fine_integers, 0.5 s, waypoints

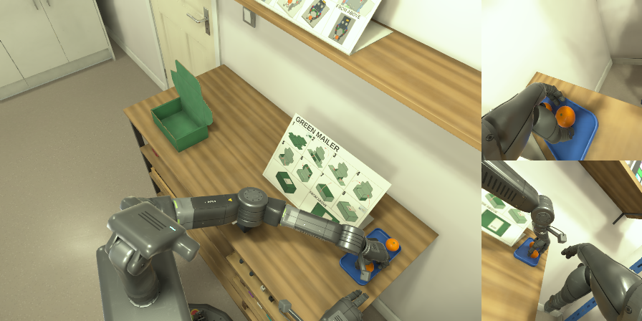R 488 -158 968, 49 11 -87, 85 19 50, 96, tips 15 -12 123, 24 106 124, 6 106 126, -10 40 66, -21 39 60. L 682 -51 849, 3 -1 -100, -96 27 -3, 57, tips 15 -11 124, 24 -84 125, 6 -82 125, -10 -40 66, -22 -39 60. Base. Camera 129 -295 1932, 23 59 -78, 93 -37 0
48754,-15835,96783,17260,21548,5825,9600,1527,-1179,12313,2394,10605,12413,635,10618,12555,-982,4024,6620,-2136,3914,5957,68185,-5108,84883,-18879,24817,-379,5676,1521,-1132,12428,2380,-8368,12519,622,-8247,12512,-980,-3997,6568,-2158,-3937,5994,0,0,0

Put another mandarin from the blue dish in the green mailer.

48729,-15821,96796,17248,21544,5808,9549,1502,-1217,12331,2400,10628,12454,643,10658,12572,-969,4007,6653,-2072,3911,5933,68098,-5122,84739,-18881,24825,-326,4095,1530,-1880,12429,2377,-7419,12522,619,-7308,12515,-1011,-3991,6600,-2142,-3937,6008,6,0,1
